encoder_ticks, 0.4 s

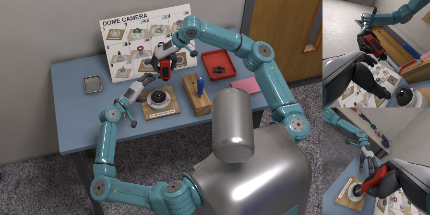R joints 116 18 -75 68 101 -77 -9, 590 -23 267, 0 -1 -100, 47 88 -1, 36, tips 15 22 124, 23 73 125, 6 73 125. L joints 66 37 -46 91 118 -37 -53, 605 57 174, 29 -71 -64, -24 60 -76, 90, tips 15 6 124, 24 -99 125, 7 -99 125. Torso joints 225. Base. Camera -343 524 1487, 51 -28 -81, -53 -85 -4
3366,2252,1194,2818,3202,1177,1950,36,15,22,124,23,73,125,6,73,125,2804,2471,1525,3078,3392,1626,1450,90,15,6,124,24,-99,125,7,-99,125,225,0,0,2048

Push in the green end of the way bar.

3367,2252,1194,2818,3202,1176,1951,21,17,49,116,22,59,122,6,59,121,2805,2468,1513,3093,3375,1645,1469,90,15,6,124,24,-99,125,7,-100,125,225,0,0,2048
